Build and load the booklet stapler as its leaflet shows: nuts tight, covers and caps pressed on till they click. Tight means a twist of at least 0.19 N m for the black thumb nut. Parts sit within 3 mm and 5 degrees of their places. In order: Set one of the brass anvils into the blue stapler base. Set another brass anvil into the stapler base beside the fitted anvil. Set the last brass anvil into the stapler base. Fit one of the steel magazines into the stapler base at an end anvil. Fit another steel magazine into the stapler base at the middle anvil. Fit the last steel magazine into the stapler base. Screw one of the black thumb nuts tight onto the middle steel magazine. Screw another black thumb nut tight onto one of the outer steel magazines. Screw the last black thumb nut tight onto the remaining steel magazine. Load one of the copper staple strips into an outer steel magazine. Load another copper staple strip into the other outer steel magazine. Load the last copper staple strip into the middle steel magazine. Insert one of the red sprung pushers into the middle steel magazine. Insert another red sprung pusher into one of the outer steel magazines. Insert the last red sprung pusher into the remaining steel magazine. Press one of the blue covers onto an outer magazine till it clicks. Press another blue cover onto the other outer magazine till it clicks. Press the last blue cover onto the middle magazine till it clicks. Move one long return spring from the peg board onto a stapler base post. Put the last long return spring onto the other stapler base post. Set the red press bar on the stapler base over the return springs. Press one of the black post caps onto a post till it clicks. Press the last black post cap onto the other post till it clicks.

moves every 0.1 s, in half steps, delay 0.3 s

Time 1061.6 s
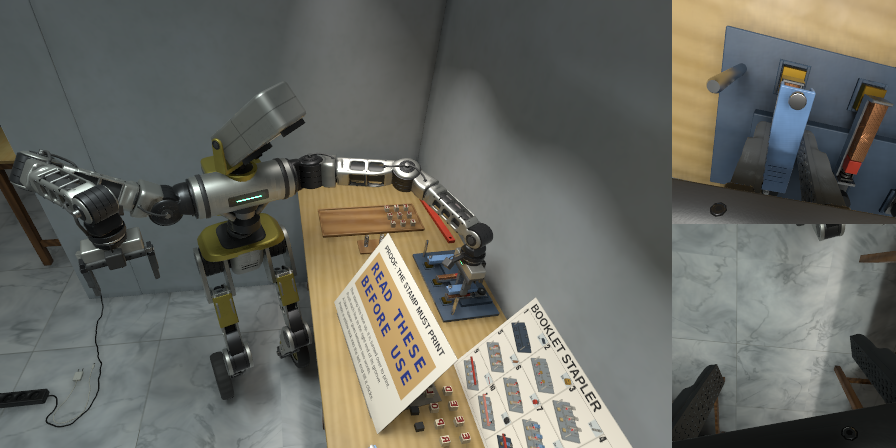C538 R392671411500600500589500545110e335627454 L607735470500600500483500599024e562665525

L500510500
L499510498
L499508498
L500502500
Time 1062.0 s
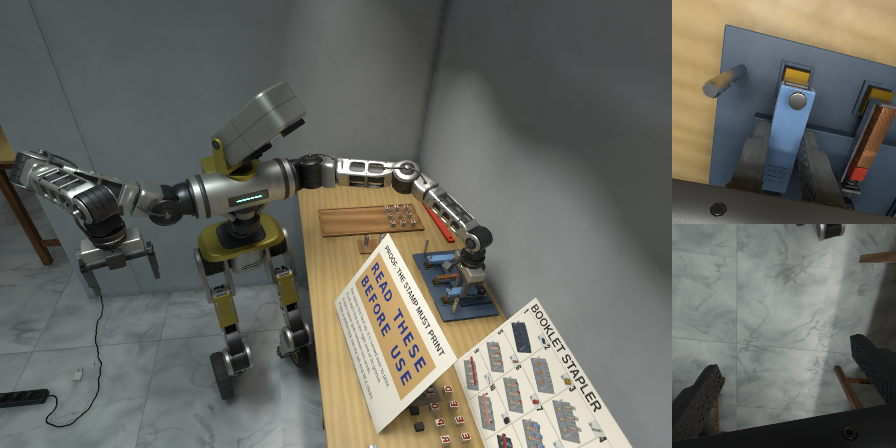C538 R392671411500600500589500545110e335627454 L608737470500600500483500599024e562666523

hold
hold
L500506500
L500512500
L500516500
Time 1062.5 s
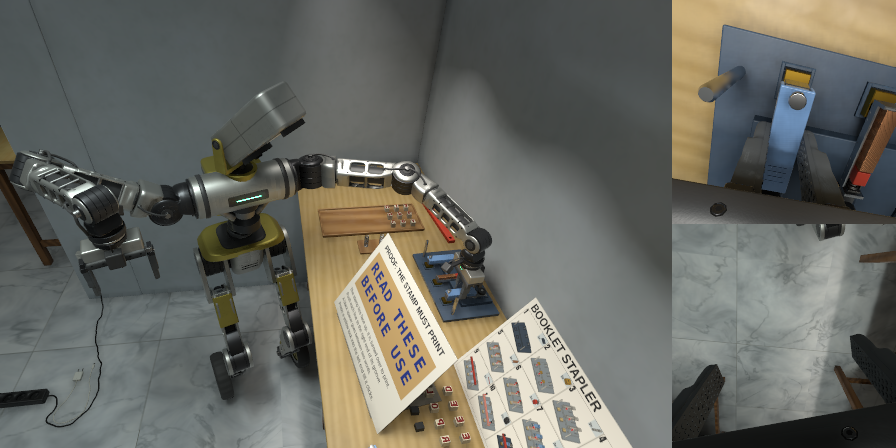C538 R392671411500600500589500545110e335627454 L607739470500600500483500599024e562667523

L500516500
L500520500
L500524500
hold
